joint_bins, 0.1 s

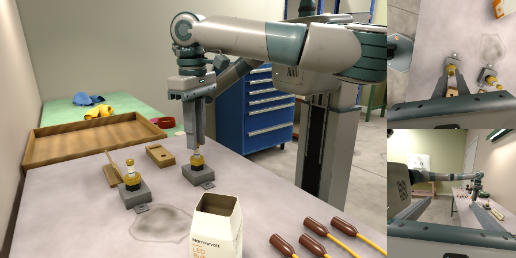R joints 36 34 -1 122 -58 80 -24, 455 -135 291, -11 99 -10, 99 10 -8, 128. L joints 86 48 -76 88 -93 101 165, 660 352 101, 0 -1 -100, 81 58 0, 23. Torso joints 695. Camera 834 904 333, -28 -90 -32, -95 31 -5

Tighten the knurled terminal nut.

128 128 128 128 128 128 128 255 128 128 128 128 128 128 128 47 128
